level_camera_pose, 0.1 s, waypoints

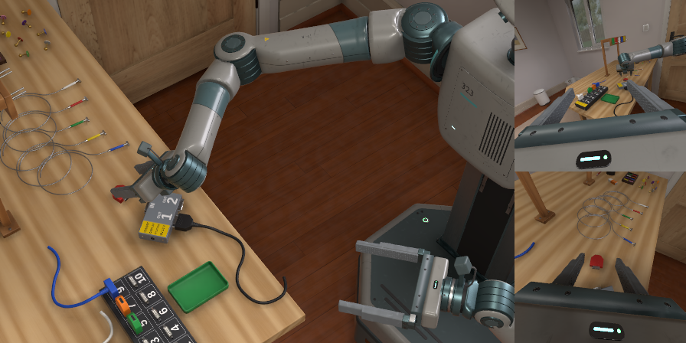R -314 1540 1157, -60 68 42, 58 1 82, 75. L 176 1333 775, -95 12 30, 30 4 95, 128. Camera 1614, 0 79 61, 100 1 0
R421885539440568542558501582075 L544833444405512530530504595128

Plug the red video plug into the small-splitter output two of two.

R418891540441567545560500580075
